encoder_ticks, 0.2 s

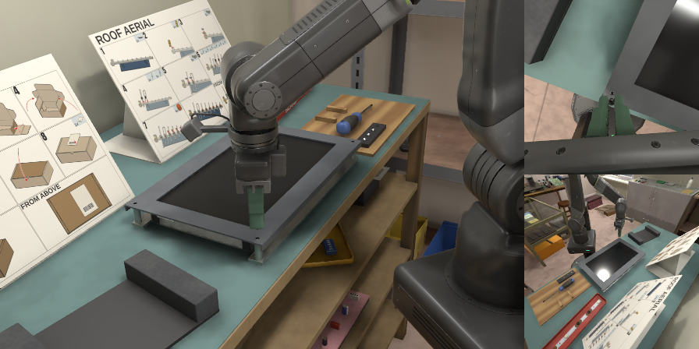R joints -79 21 104 0 55 -169, 198 354 83, 0 1 -100, 92 -39 0, 7. Torso joints 354. Base. Camera -507 599 549, 83 -30 -47, -36 -93 -4
1154,2283,3235,2047,2669,129,7,354,0,0,2048

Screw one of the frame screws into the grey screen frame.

1155,2288,3237,2047,2663,129,6,353,0,0,2048
